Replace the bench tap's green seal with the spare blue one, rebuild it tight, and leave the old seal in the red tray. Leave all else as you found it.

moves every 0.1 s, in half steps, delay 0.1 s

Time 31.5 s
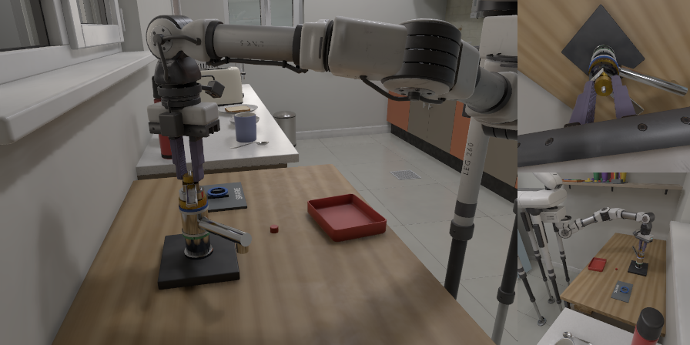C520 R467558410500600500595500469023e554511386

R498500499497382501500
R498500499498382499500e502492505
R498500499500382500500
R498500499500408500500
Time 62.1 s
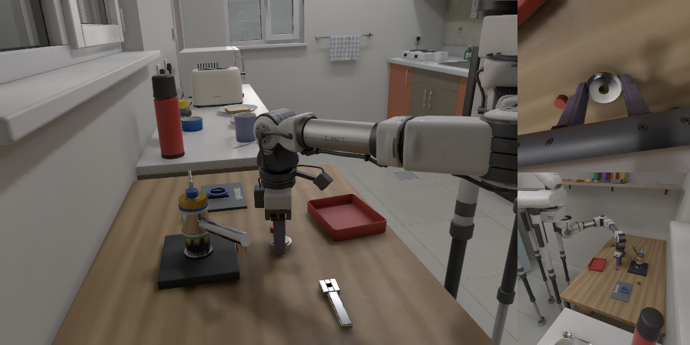C520 R506599417500600500491500400043e575535358

hold
hold
R500500500500500500520
hold
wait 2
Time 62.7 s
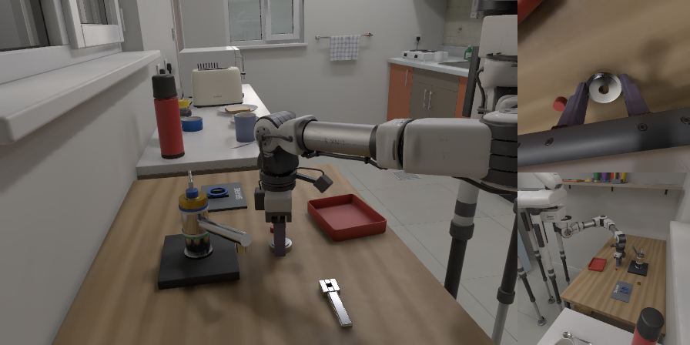C520 R506600417500600500491500400048e575535358

hold
hold
R500490500
R500472500500502500500
R492452498500510500500
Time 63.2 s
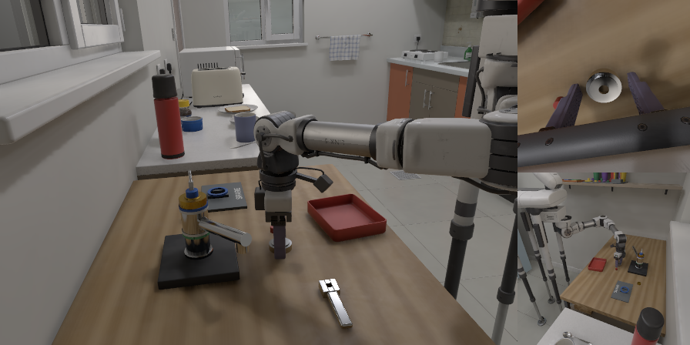C520 R506599417500600500491500400063e575535358

R479438496500522500500
R463430492500532500500
R451432490500536500500
R440434489500538500500
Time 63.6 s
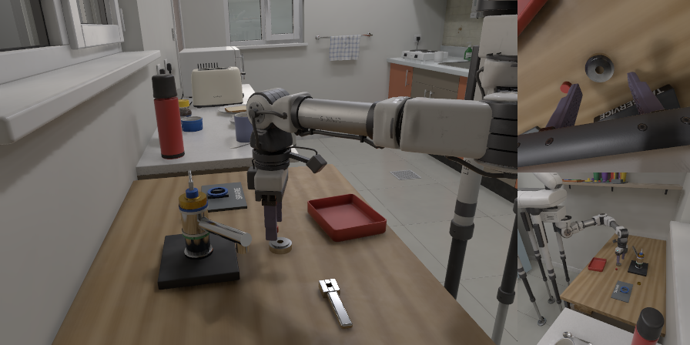C520 R503588416500600500478500402063e573529360

R436434489500538500500
R436434489500538500500
R438434490500538500500
R438436488500538500500
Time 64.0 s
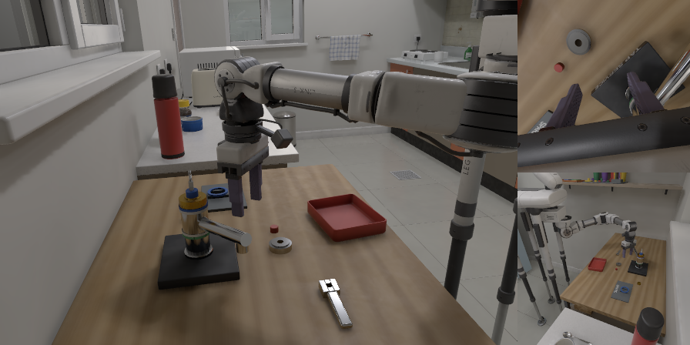C520 R490574414500600500453500412063e566524366

R436436489500538500500
R436436489500538500500
R438436490499538502500
R445442489499532502500
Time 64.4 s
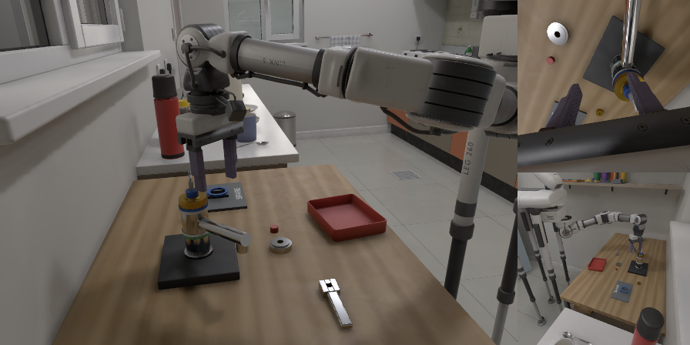C520 R477560412500600501431501428063e558520376

R457454491499526502500
R471472494498516499500
R488488498498508499500
hold
